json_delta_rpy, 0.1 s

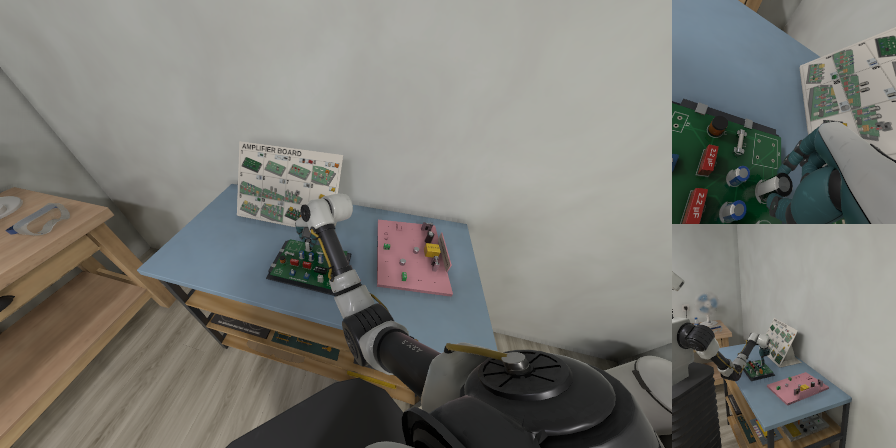R 595 -187 60, 2 0 -100, 88 47 2, 10, tips 15 30 124, 15 64 125, 6 45 62, -10 43 56, -22 41 51. Base. Head -26 41. Camera 84 -39 636, 65 -33 -68, -44 -90 1

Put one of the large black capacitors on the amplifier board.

{"arm": {"grip": 0.09, "thumb": {"thumb_x": -0.9, "thumb_y": -5.2, "thumb_z": 1.1}, "index": {"index_x": -0.9, "index_y": 5.0, "index_z": 0.9}}}
